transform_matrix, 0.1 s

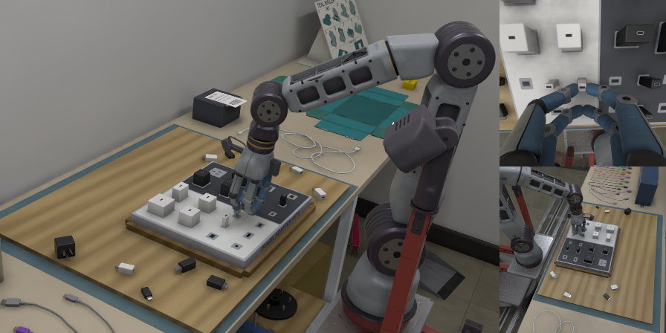R 628 119 84, 9 -1 -100, -1 -100 1, 8, tips 18 -12 146, 18 11 146, -18 6 144, -18 -6 144. Base. Camera 108 1214 789, 39 -81 -45, -87 -48 11
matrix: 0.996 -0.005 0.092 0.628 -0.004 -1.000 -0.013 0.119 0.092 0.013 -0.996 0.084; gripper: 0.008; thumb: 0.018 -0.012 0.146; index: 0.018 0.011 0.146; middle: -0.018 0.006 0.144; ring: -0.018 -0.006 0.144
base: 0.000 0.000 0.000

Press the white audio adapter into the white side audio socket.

matrix: 0.996 -0.005 0.092 0.628 -0.004 -1.000 -0.013 0.119 0.092 0.013 -0.996 0.082; gripper: 0.000; thumb: 0.018 -0.001 0.141; index: 0.018 -0.006 0.138; middle: -0.018 -0.005 0.138; ring: -0.018 0.005 0.139
